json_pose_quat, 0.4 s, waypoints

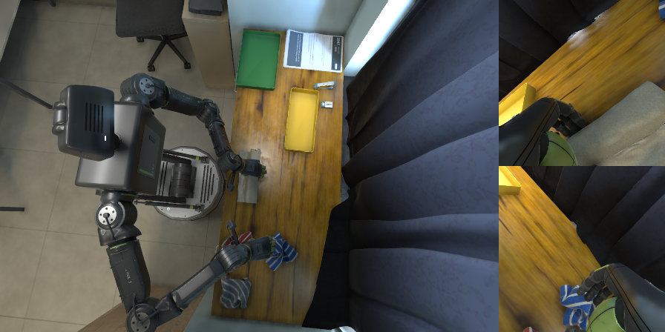R 510 -286 900, -1 0 -100, 97 25 -1, 46, tips 15 16 124, 21 77 125, 4 77 125, -13 78 122, -28 79 109. L 464 0 768, -1 1 -100, -100 -1 1, 56, tips 15 -11 124, 21 -83 126, 4 -83 125, -13 -83 122, -27 -82 111. Base. Camera 467 -190 1922, -2 20 -98, 100 8 0
{"right": {"position": [0.510, -0.286, 0.900], "rotation": [0.002, -0.613, -0.790, 0.002], "gripper": 0.046, "thumb": [0.015, 0.016, 0.124], "index": [0.021, 0.077, 0.125], "middle": [0.004, 0.077, 0.125], "ring": [-0.013, 0.078, 0.122], "little": [-0.028, 0.079, 0.109]}, "left": {"position": [0.464, 0.000, 0.768], "rotation": [0.000, 0.709, -0.705, -0.010], "gripper": 0.056, "thumb": [0.015, -0.011, 0.124], "index": [0.021, -0.083, 0.126], "middle": [0.004, -0.083, 0.125], "ring": [-0.013, -0.083, 0.122], "little": [-0.027, -0.082, 0.111]}, "base": [0.000, 0.000, 0.000]}

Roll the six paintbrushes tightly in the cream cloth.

{"right": {"ring": [-0.013, 0.077, 0.122]}, "left": {"position": [0.466, 0.000, 0.771], "rotation": [0.037, 0.710, -0.702, -0.042], "gripper": 0.058, "ring": [-0.013, -0.084, 0.122], "little": [-0.028, -0.086, 0.109]}}
